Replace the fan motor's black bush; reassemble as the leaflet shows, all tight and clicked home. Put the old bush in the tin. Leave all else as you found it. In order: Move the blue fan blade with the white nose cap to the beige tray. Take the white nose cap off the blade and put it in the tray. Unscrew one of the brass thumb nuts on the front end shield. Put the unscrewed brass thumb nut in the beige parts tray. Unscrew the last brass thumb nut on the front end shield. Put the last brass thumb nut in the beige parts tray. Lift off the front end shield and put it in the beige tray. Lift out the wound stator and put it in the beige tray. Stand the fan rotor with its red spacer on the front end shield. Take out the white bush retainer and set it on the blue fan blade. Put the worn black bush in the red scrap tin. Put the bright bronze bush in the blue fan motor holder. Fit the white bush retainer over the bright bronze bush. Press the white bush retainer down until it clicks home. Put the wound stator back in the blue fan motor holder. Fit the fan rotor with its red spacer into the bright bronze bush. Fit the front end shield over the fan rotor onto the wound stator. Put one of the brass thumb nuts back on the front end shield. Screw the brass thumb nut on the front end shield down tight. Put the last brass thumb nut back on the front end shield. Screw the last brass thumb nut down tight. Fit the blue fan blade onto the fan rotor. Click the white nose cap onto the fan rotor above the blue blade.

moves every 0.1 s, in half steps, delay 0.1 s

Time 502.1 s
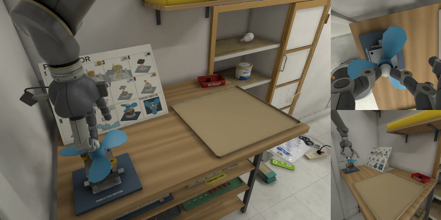C533 R451583347500600505485495599015t500479675i530595676m500518677r470596676e531461322

R500492500
hold
hold
hold
Rt500520491m500470485r500499500
Rt500507497m500489496
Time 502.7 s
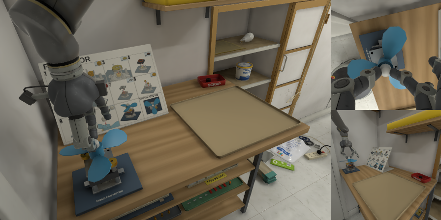C533 R451583347500600505485495599015t500479675i530595676m500518677r470595676e531460322

R500494500t500499500m500501500r500501500
R500488500t500498500m500502500r500501500
R500476500t500497500m500503500
R504470499t500493500i500505498m500508500r500505498
R509466497t500485501i500517491m500515501r500516491
R515462494t500478501i500520489m500522501r500521487
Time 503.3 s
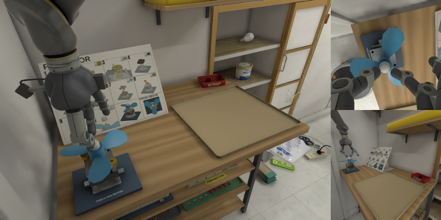C533 R451577347499600505485495599025t500475675i530597675m500523677r470599675e533456321

R529460486t500475501i500519488m500525501r500520486
R541456482t500481500i500515489r500514489
R541460482i500510492r500509493
R533468485i500507494
R524480490
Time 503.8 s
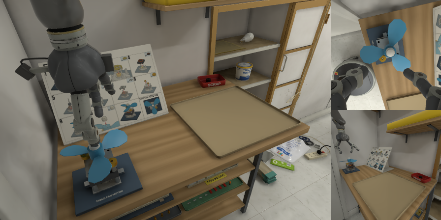C533 R459566343499600505485495599076t500449676i530622659m500549678r470623658e541443319

R515488494
R506494499
hold
Rr500500499
hold
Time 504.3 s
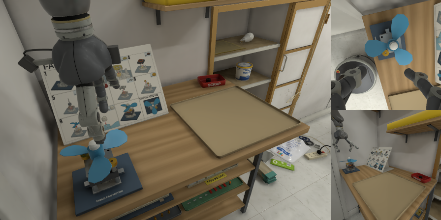C533 R462564342499600505485495599078t500448676i530624657m500550678r470624657e543441318

Rr500501499
Rr500505496
Rr500505496
Rr500503497
hold
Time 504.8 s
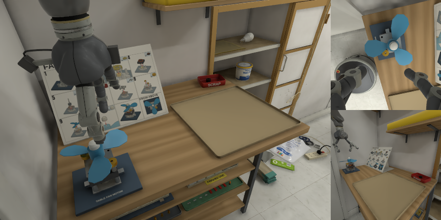C533 R462564342500600505485495599078t500448676i530624657m500550678r470625657e543441318

hold
Rr500503497
hold
hold
hold
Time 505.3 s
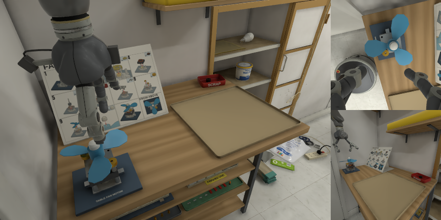C533 R462564342500600505485495599078t500448676i530624657m500550678r470622659e543441318

hold
hold
hold
hold
hold
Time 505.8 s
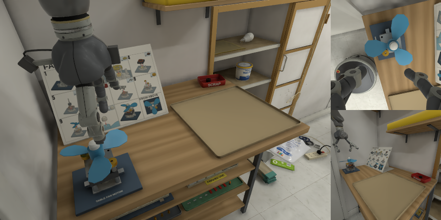C533 R462564342500600505485495599078t500448676i530624657m500550678r470623659e543441318

done
